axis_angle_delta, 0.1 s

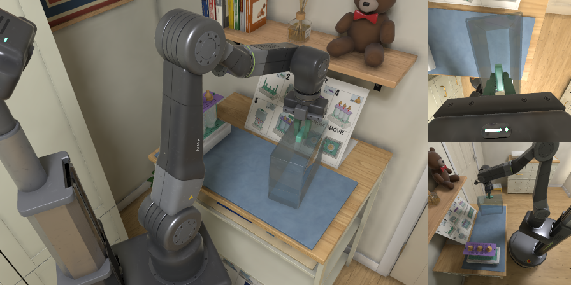R 502 104 1037, 0 0 -100, 60 -80 0, 16. Base. Camera -7 -545 1698, 26 71 -65, 92 -38 -6

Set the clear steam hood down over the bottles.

position: -1.8 3.9 3.3; rotation: -0.03 -0.32 -0.95 0.6; gripper: 0.0
base: 0.0 0.0 0.0
